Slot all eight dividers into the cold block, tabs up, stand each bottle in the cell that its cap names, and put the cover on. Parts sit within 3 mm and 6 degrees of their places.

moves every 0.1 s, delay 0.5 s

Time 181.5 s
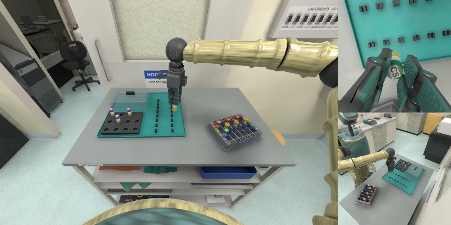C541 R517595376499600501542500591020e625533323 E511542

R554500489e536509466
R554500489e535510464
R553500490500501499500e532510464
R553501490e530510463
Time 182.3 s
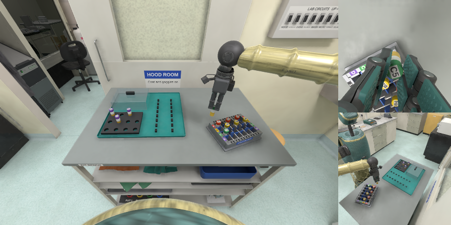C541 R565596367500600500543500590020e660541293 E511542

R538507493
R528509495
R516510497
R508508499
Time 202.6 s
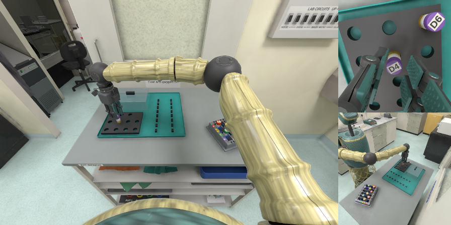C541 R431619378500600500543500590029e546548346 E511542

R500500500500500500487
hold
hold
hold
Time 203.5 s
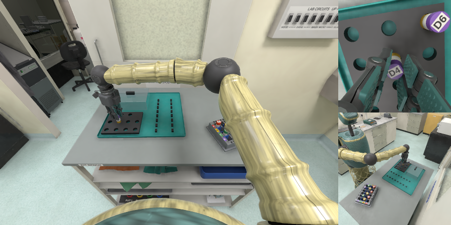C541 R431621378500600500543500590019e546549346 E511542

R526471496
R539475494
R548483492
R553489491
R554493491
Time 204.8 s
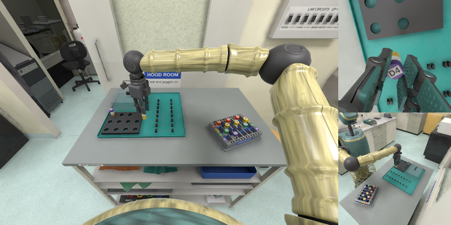C541 R477604370499600500543500590019e593538339 E511542

R555497491e547502473
R554497491e545504472
R554496492500500499500e544504470
R554497492e544505467
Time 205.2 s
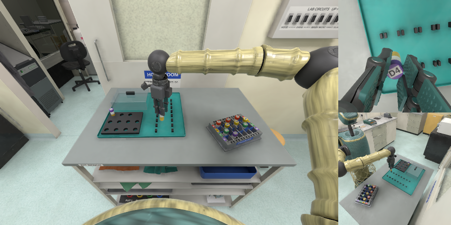C541 R500602366499600500543500590019e615537330 E511542

R554497491e542505465
R554497491e541507463
R554497491e539508462
R554497492e536510462
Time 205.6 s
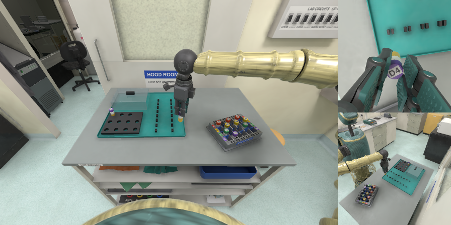C541 R524601362500600500543500590019e636539317 E511542

R554496492
R553497491
R554497491
R553498492
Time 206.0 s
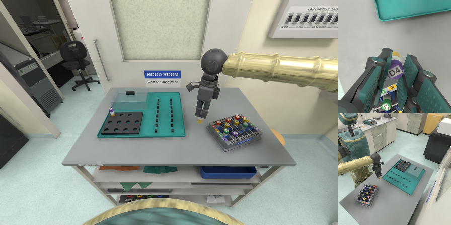C541 R548599358499600500543500590019e654542301 E511542

R551500492e523514462
R547503492e520516465
R539506494
R530508495
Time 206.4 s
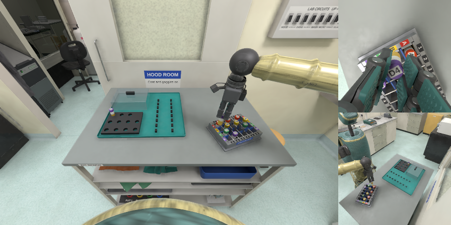C541 R572598354499600500543500590019e668546282 E511542

R517508497
R507507499
R502504500
hold
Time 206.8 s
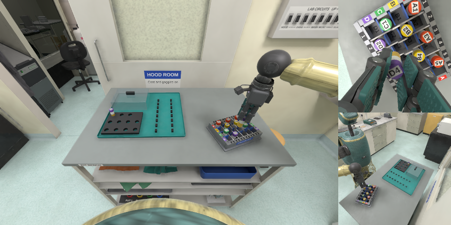C541 R592599351499600500543500590019e677552267 E511542

hold
hold
hold
hold
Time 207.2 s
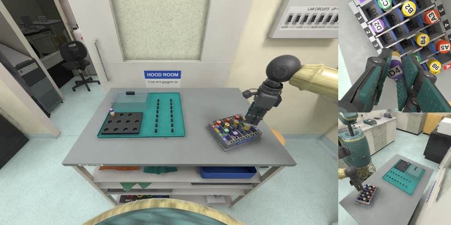C541 R598603350500600500543500590019e679554262 E511542

R498499500
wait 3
R500506500
R499512500
R499516499501500500500
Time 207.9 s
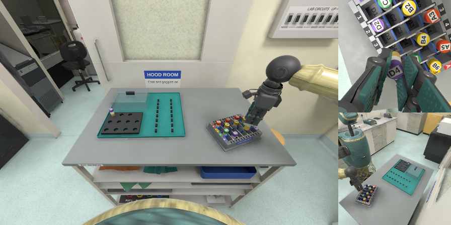C541 R597602350500600500543500590019e679554263 E511542

R499517499
R500517500
R500517501
R499517500
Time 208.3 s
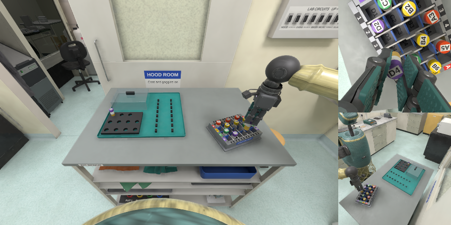C541 R597604350500600500543500590019e679555263 E511542

R499516499e501510501
R499513500e501508501
R499510500
R499505500
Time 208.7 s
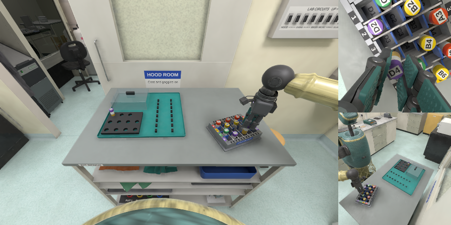C541 R597612350500600501543499590019e680557262 E511542

hold
hold
R500500500500500500510
hold
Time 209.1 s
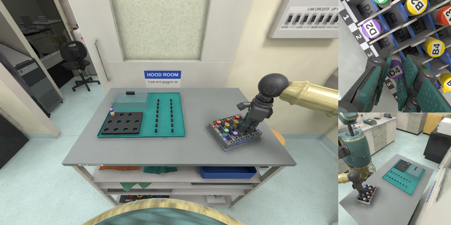C541 R597619350500600501543499590019e680560263 E511542

hold
hold
R499500500
hold
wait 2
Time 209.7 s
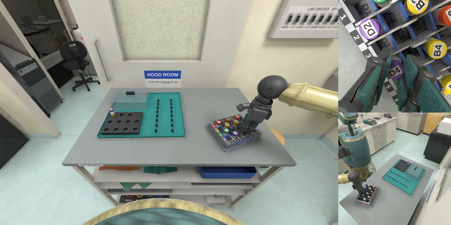C541 R597619350500600501543499590019e680560263 E511542

R499495500
R499487500
R489482502
R471481506
R457485510499500500500
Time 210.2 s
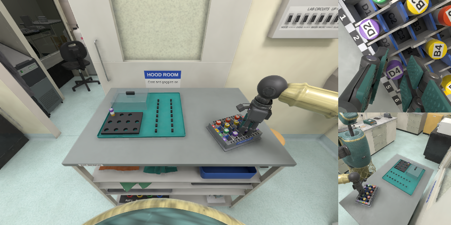C541 R597619350500600501543499590030e680560263 E511542

R450490512e478488543
R447494512e475490545
R447497512e472490545
R447499513e471490543
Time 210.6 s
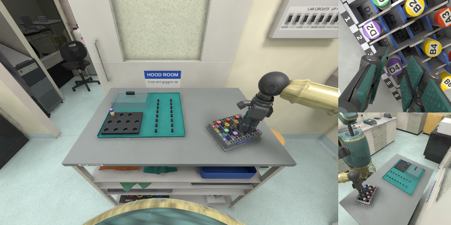C541 R594614351500600501543499590030e677556268 E511542

R445499512e468491543
R446499512e467492541
R447500512e464492540
R447500512e462493538
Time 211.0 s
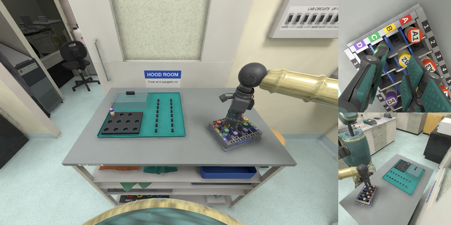C541 R572609356500600500543500590030e667550287 E511542

R447500513e460494536
R447499512e459494534
R446499512e457495533
R446499512e455496531
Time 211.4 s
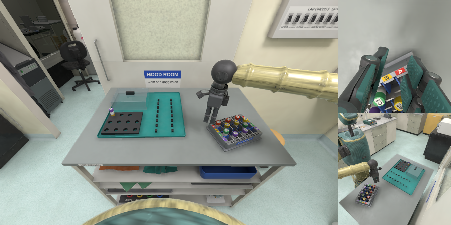C541 R548609361500600500543500590030e651547306 E511542

R446500513e454498529
R447500513
R448500512
R447499512
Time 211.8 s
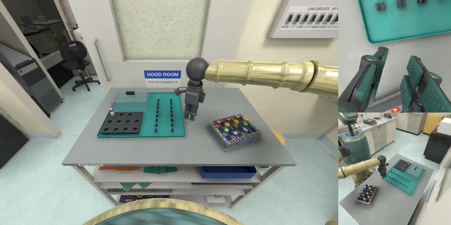C541 R525609367500600500543500590030e632544322 E511542

R446499512
R446499512e451503518
R447500512
R448500513
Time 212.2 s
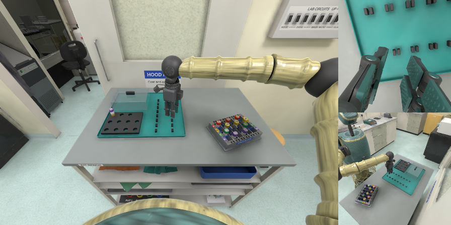C541 R502609372501600500543500590030e611542333 E511542

R448500513
R447499513
R447500513
R447500513
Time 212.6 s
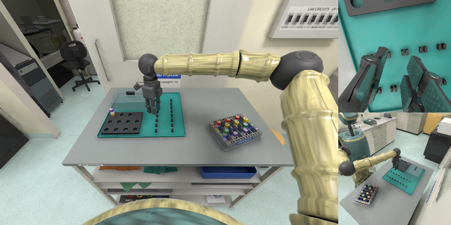C541 R478609378501600500543500590030e588543342 E511542

R447501513
R448502512500500501500
R452504512
R458506511
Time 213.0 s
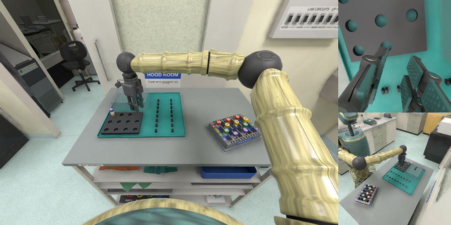C541 R455609383501600500543500590030e565544345 E511542

R466509509
R478510507
R489509504
R497506502
